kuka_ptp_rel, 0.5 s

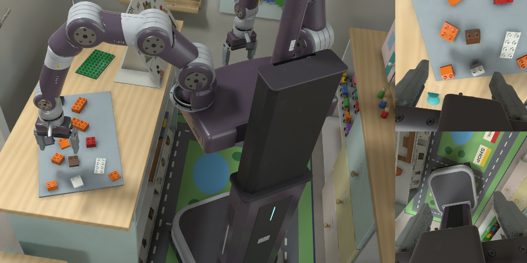R joints -14 22 32 119 0 7 14, 329 -119 958, 0 0 -100, 0 -100 0, 94. L joints 71 44 25 88 0 23 -100, 193 576 913, 0 0 -100, -49 -87 0, 94. Torso joints 808. Base. Camera -799 622 2065, 58 -31 -75, -41 -91 6

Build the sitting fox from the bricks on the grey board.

R: PTP_REL {A1 -0.49, A2 -0.31, A3 0.08, A4 0.33, A5 -0.80, A6 -0.18, A7 1.29}
L: PTP_REL {A1 0.36, A2 0.29, A3 -0.11, A4 -0.31, A5 0.36, A6 0.20, A7 -0.69}
SET_base({forward 112.3, left -44.4, turn_left -10.76})
